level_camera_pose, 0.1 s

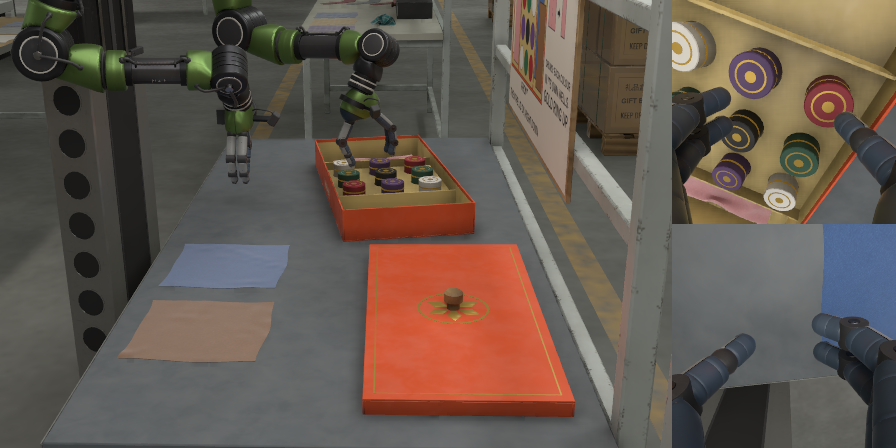R -204 537 1812, 0 100 0, -10 0 -100, 42, tips 0 -30 146, 12 28 147, -12 29 147. L 66 548 1972, 20 98 6, -92 21 -33, 75, tips 0 46 146, 12 -46 147, -12 -46 147. Base. Camera 1480, -1 34 94, 100 2 0
R449634703500600500490500400042t500500500i500500500m500500500 L517637743520598506408521467075t500500500i500500500m500500500 B500500500

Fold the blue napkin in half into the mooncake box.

Rt500499500m500499500 Li500501500m500501500 B506459483
